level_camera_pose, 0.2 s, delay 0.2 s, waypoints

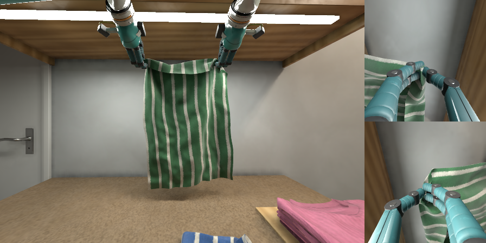R 144 -223 454, 0 25 97, 0 97 -25, 0, tips 0 -9 145, 12 3 146, -12 5 146. L -148 -227 451, 0 25 97, 0 -97 25, 0, tips 0 -1 144, 12 -10 148, -12 -16 145. Base. Head 0 0. Camera 1117, 0 0 100, 100 0 0
R536444364500525597500597475000t500500500i500500500m500500500 L463443363500525597500403525000t500500500i500500500m500500500 B500500500 E500500

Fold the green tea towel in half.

R536444363500525597500597475000t500516492i500488494m500488494 L463443363500526597500403526000t500485491i500518492m500506498 B471554500
